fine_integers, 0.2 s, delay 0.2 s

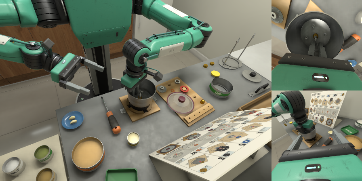R 509 -167 182, 63 73 -26, 76 -65 0, 110. L 536 -19 62, 0 1 -100, 43 -90 -1, 14. Base. Camera 906 -231 550, -58 35 -74, 46 89 6
50929,-16711,18239,-19596,-9005,-15070,11000,53610,-1867,6202,-30580,-6950,11,1440,0,0,0

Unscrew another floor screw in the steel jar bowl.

50955,-16741,18231,-19596,-9009,-15073,11000,53611,-1979,6013,-30511,-7204,17,42,0,0,2
